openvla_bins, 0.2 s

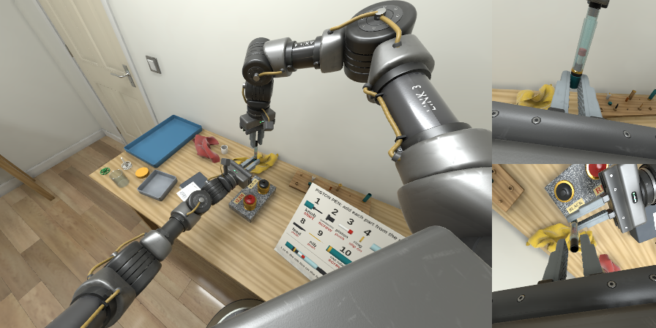R 38 -79 687, 0 66 75, -85 39 -34, 19. L 36 -13 759, 70 -53 48, 71 52 -47, 12. Base. Head -20 48. Camera 749, 0 -67 -74

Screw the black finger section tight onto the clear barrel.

128 129 128 128 72 64 44 128 128 128 128 128 128 1 128 128 128 128 128
